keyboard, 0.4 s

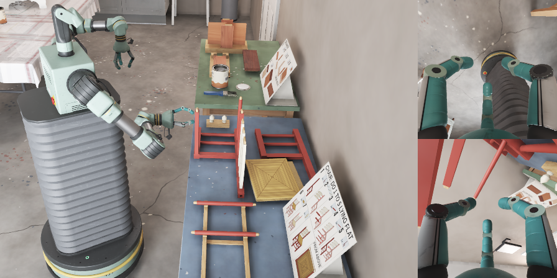R -61 1083 1803, 99 1 11, -11 0 99, 42, tips 0 -29 146, 25 14 146, -25 15 147. L -471 991 2236, 0 100 0, 100 0 -2, 53, tips 0 34 147, 30 -17 146, -30 -17 146. Base. Camera 1244, 1 56 83, 100 -2 0

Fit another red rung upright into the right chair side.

R> a11 r3 s98 k1 q13 j3 x1
